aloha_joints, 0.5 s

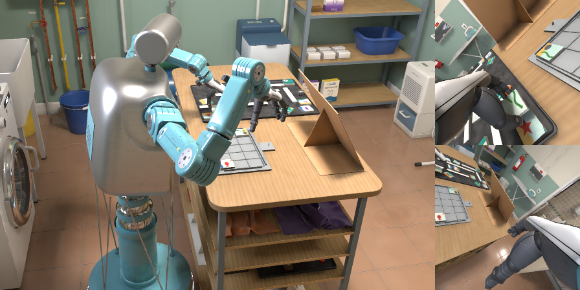R joints -2 91 65 113 110 -99 9, 361 -400 362, 0 0 -100, 92 38 0, 96, tips 15 -12 123, 21 106 124, 4 106 125. L joints 80 80 -80 130 56 -60 48, 450 313 60, -6 1 -100, -99 15 6, 50, tips 15 -14 124, 23 -79 126, 7 -79 125. Torso joints 241. Base. Camera -195 -1560 1050, 28 81 -52, 95 -32 2
[1.390, 1.405, -1.398, 2.263, 0.979, -1.041, 0.846, 0.52, 0.015, -0.014, 0.124, 0.023, -0.079, 0.126, 0.007, -0.079, 0.125, -0.040, 1.596, 1.131, 1.969, 1.918, -1.736, 0.161, 1.00, 0.015, -0.012, 0.123, 0.021, 0.106, 0.124, 0.004, 0.106, 0.125, 0.241, 0.000, 0.000, 0.000]

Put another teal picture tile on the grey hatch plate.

[1.451, 0.970, -1.445, 2.353, 0.842, -1.415, 1.256, 0.37, 0.016, -0.024, 0.124, 0.023, -0.073, 0.125, 0.006, -0.074, 0.124, -0.038, 1.597, 1.132, 1.968, 1.919, -1.737, 0.161, 1.00, 0.015, -0.012, 0.123, 0.021, 0.106, 0.124, 0.004, 0.106, 0.125, 0.240, 0.000, 0.000, 0.000]
